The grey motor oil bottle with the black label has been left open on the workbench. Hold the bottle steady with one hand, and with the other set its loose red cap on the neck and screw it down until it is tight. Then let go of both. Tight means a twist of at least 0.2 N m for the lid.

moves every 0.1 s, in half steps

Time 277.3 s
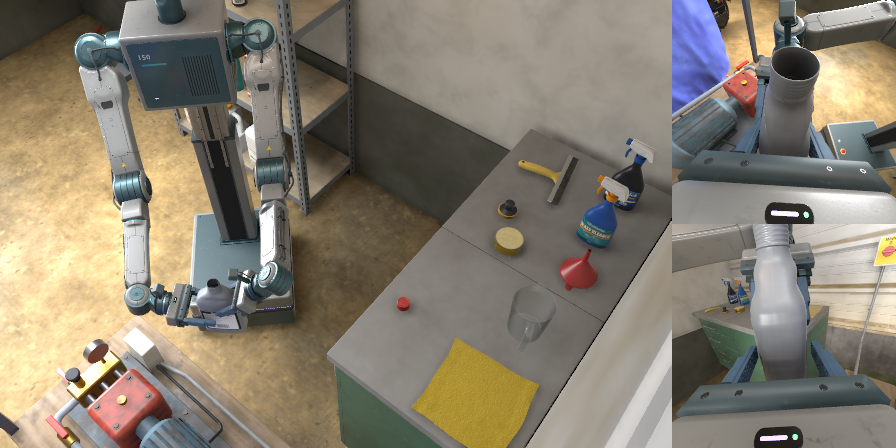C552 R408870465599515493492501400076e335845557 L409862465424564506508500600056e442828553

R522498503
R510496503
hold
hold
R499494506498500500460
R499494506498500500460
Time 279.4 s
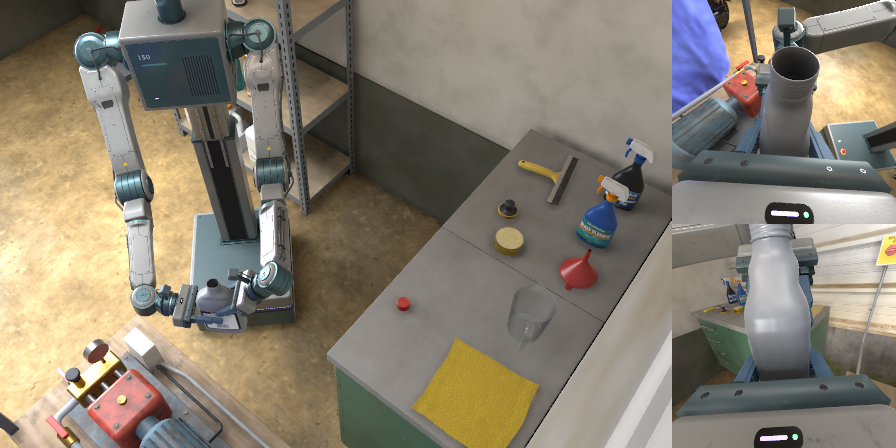C552 R411871465599515493493500400055e337843556 L409862465424564506508500600055e442828553

hold
R497494506
R495494505
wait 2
L499494506500500500530
hold
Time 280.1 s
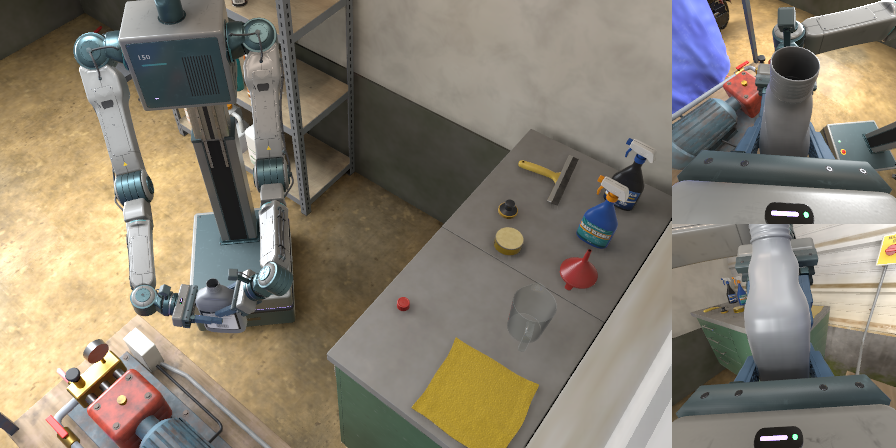C552 R411871465599515493492500400055e336843556 L409862465424564506508500600055e442828553

hold
hold
hold
hold
L503494506
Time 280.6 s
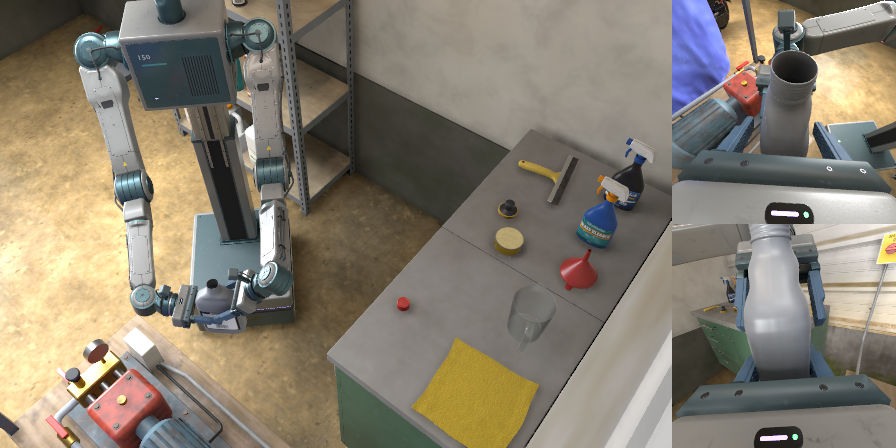C552 R410871465599515493493500400055e336844556 L409862465424564506508500600085e442828553

L511486505
L528474503
L548460502500498500500
L568456504500492498500
R500492504500502498500 L584460508502484498500
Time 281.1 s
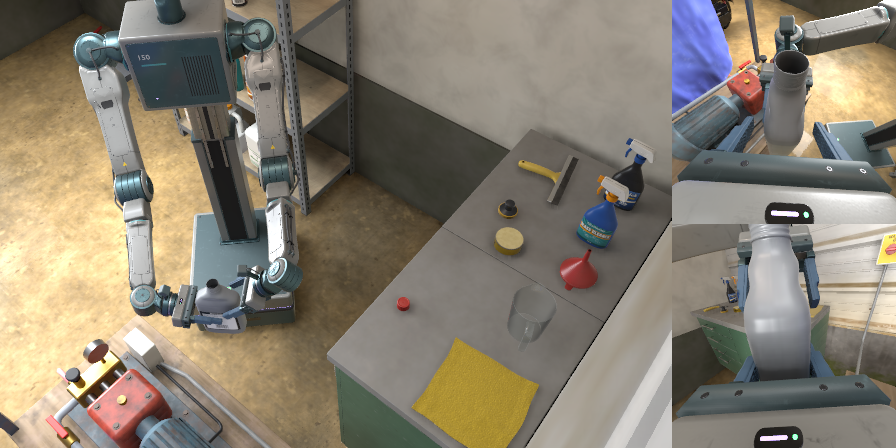C552 R410871465599515493493500400055e336844556 L417857464424565505506500600085e446826552

R502494500498506498500 L593478515502474498500
R503496494498512498500 L596498522504464497500
R504500484498520498500 L596516526504456497497
R507504475498530498500 L595524528506452497500
R508506469498534498500 L595530528506450497500
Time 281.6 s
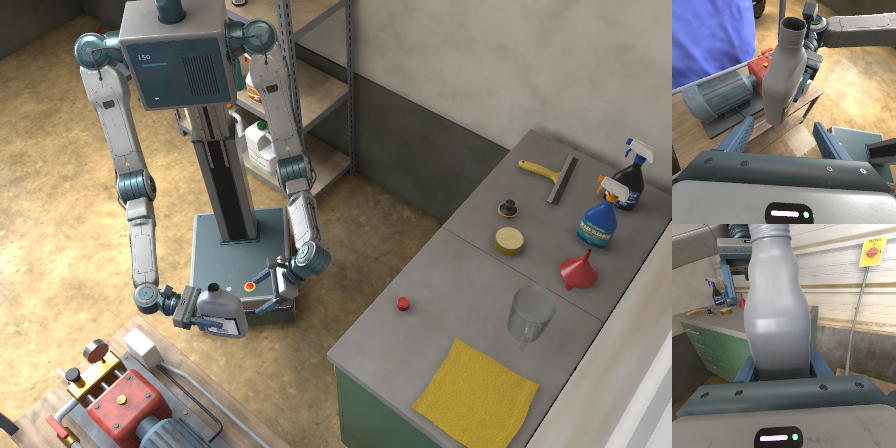C552 R412872461597515481481500402055e337846558 L436858468426566487479497598085e457836562

R508508467498536498500 L595530530507450495500
R506506470498532498500 L597532530507450495500
R503504478498526498500 L597532530507450495500
L597532530505450495497
R499496496 L595532530505448495500
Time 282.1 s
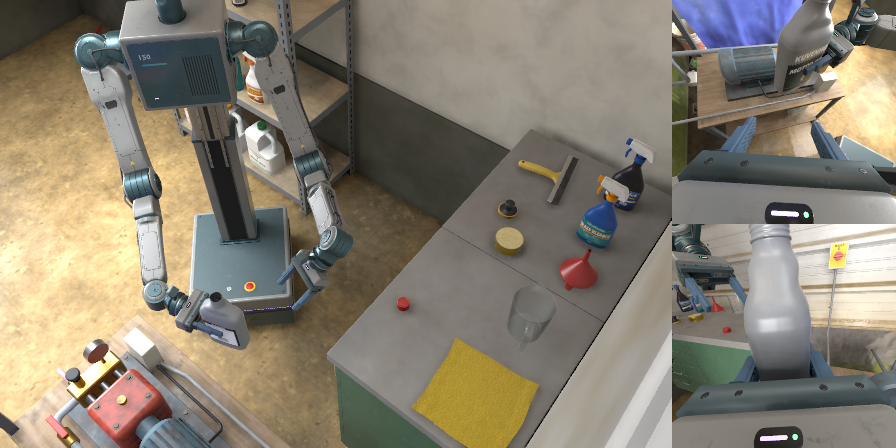C552 R413875456592514464463499407055e340848562 L456865472437570466447494585079e469847576

L597530530505448495500
L597530530506448497500
L599532530506450497500
L599532530506450497500
L599532530505450495497
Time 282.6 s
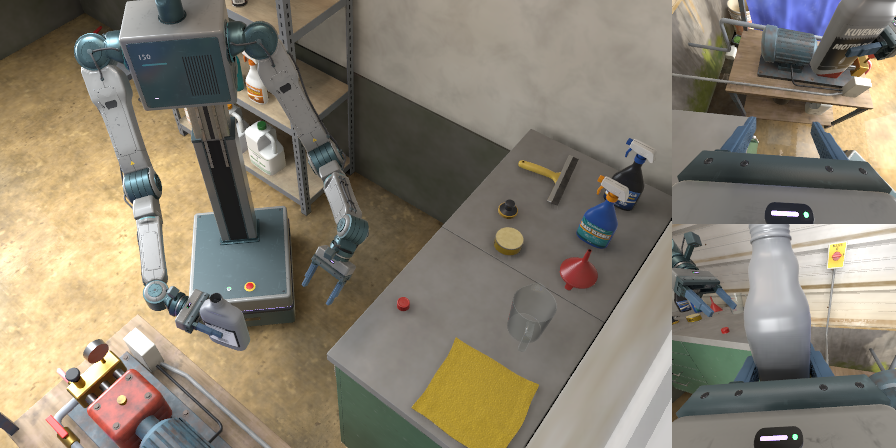C552 R413875455592514463463499407055e340848562 L476872478454573450421492561079e479852590

L601532533505450495500
L601532533505448495496
L601532533507448495500
L601530533507448495500
L601530535507450495500
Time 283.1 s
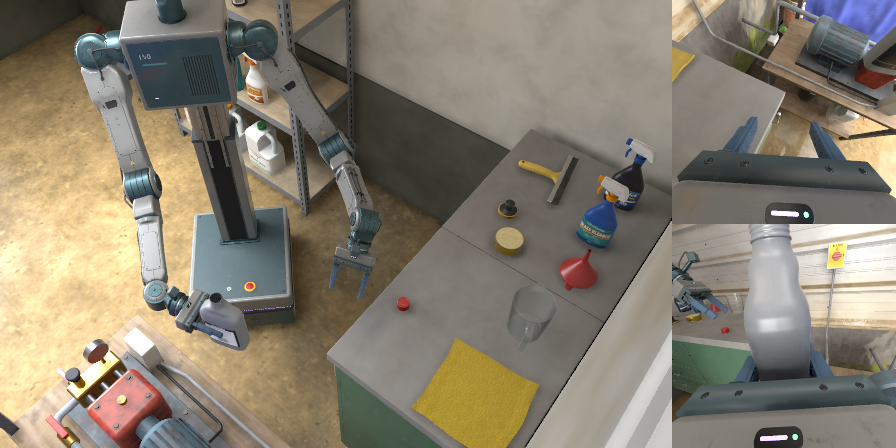C552 R413875455592514463463499407055e340848562 L496880483475577441405493530075e488853602

L601532535505450495500
L602532537505450495500
L602532537507448495497
L602530537507448495500
L600530537507448495500
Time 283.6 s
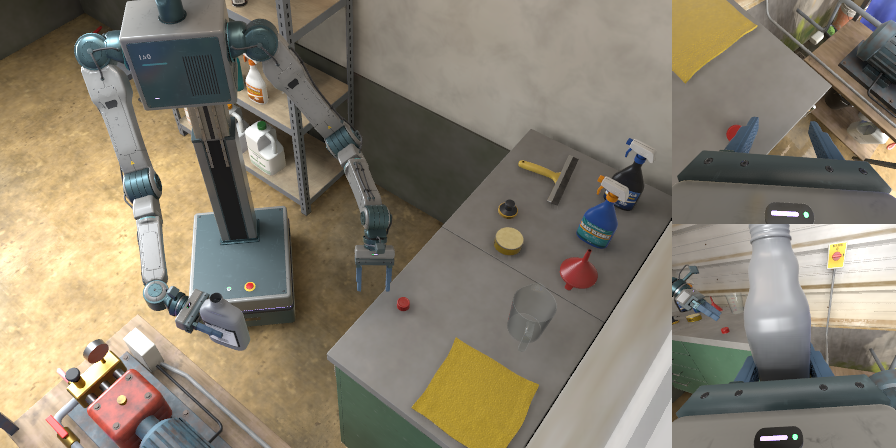C552 R413875455592514463463499407055e340848562 L516887489499580440400495496072e493853610

L600530538507450493500
L596530536505452493500
L586532535505456495500
L569530529502464496500
L548528522502474496500
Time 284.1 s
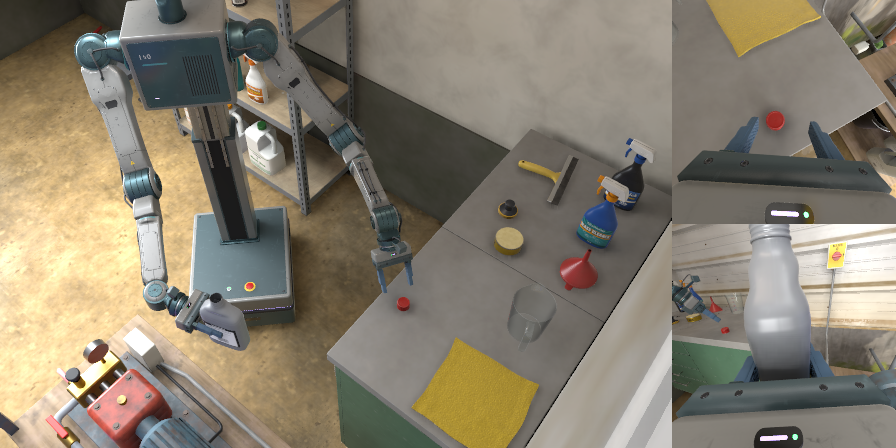C552 R413875455592514463463499407055e340848562 L534894495518582445406499466072e496852612

L528522516
L513516510502492498500
L503508506
hold
hold
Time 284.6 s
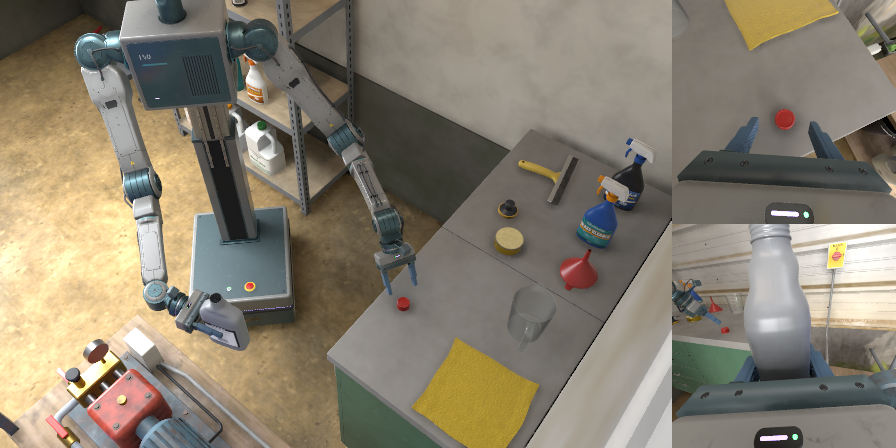C552 R413875455592514463463499407055e340848562 L537897496522582447408500462072e495852612

hold
hold
hold
hold
L496494501
hold
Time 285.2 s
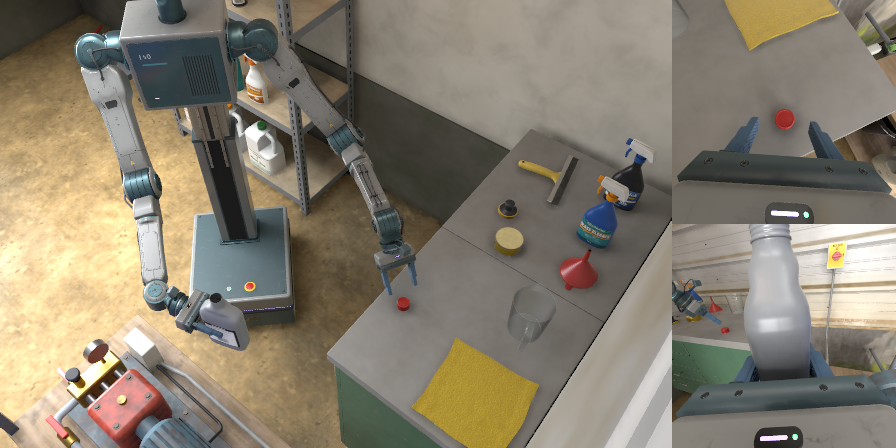C552 R413875455592514463463499407055e340848562 L537897496522582447408500462072e495852612

hold
hold
L498502502
L496512500498500500497
L497528494
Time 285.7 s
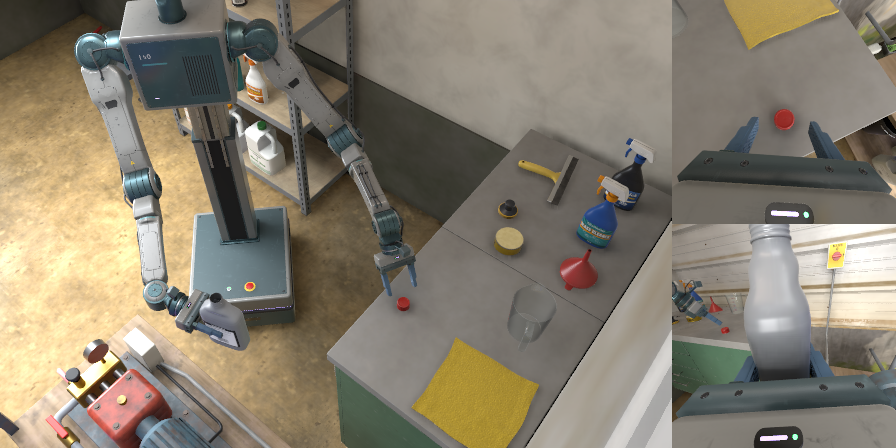C552 R413875455592514463463499407055e340848562 L537899496522582447408500462072e495852611

L497542490
L500550486
L500550486500500500489
L501542488
L501534490
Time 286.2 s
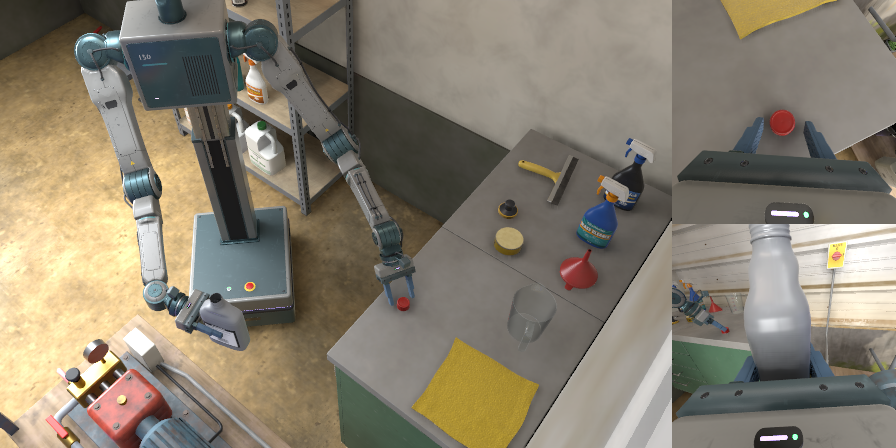C552 R413875455592514463463499407055e340848562 L537909493522582447408500462058e491853606

R497490506 L503522492
L500514496
hold
L498498500500500500497
hold
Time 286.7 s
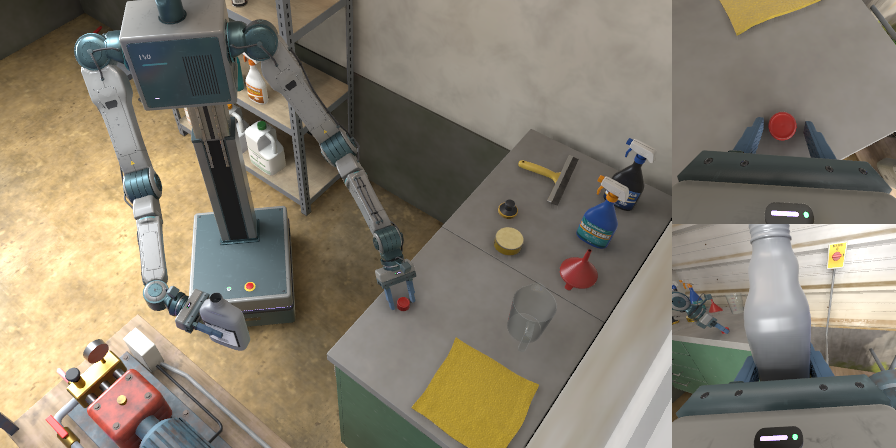C552 R413875455592514463463499407055e340848562 L538912491522582447408500462058e489853603

L498496504500500500460
L498496504500500500460
L498496504498500500460
L498494504498500500490
L498494504500500500490
